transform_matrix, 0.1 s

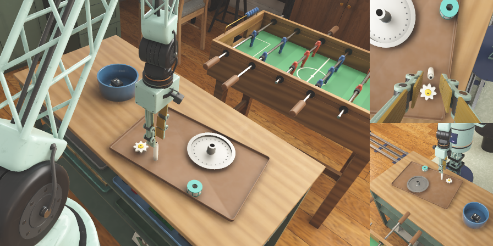R 527 181 130, 0 0 -100, -99 -14 0, 39. Camera -12 -365 932, 57 45 -69, 68 -73 8
matrix: 0.142 -0.990 -0.002 0.527 -0.990 -0.142 -0.001 0.181 0.001 0.002 -1.000 0.130; gripper: 0.039

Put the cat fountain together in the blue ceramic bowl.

matrix: 0.141 -0.990 -0.005 0.527 -0.990 -0.141 0.000 0.182 -0.001 0.005 -1.000 0.129
